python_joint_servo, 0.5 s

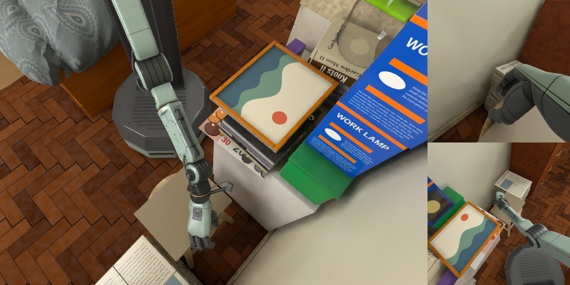R joints -26 29 43 -36 -30 75, 742 277 474, 24 29 -93, 94 -32 14, 50, tips 20 22 149, 27 91 150, 5 91 150, -16 92 145. Torso joints 429. Camera 812 266 1423, -41 2 -91, 2 100 1
arm.servo_j([-0.446, 0.500, 0.752, -0.625, -0.522, 1.302])
arm.gripper.move(0.050)
arm.move_thumb(0.020, 0.022, 0.149)
arm.move_index(0.027, 0.091, 0.150)
arm.move_middle(0.005, 0.091, 0.150)
arm.move_ring(-0.016, 0.092, 0.145)
torso.move(0.429)

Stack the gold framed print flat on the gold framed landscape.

arm.servo_j([-0.407, 0.317, 1.046, -0.489, -0.598, 1.131])
arm.move_thumb(0.020, 0.021, 0.149)
arm.move_index(0.027, 0.090, 0.150)
arm.move_middle(0.005, 0.090, 0.150)
arm.move_ring(-0.016, 0.091, 0.145)
